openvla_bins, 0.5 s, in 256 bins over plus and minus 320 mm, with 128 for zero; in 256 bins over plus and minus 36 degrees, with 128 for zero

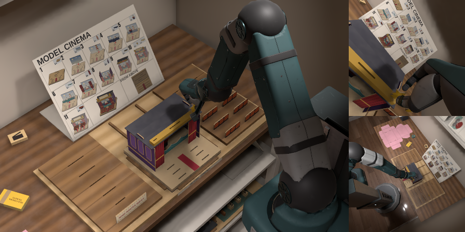R 58 -38 1672, 13 47 87, -64 -63 44, 6, tips 15 32 124, 15 62 126, 6 44 70. Base. Camera 1380, 0 -69 -73

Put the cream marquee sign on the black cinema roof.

123 128 116 125 123 132 14 128 128 128 128 128 128 128 128 128 128 128 128
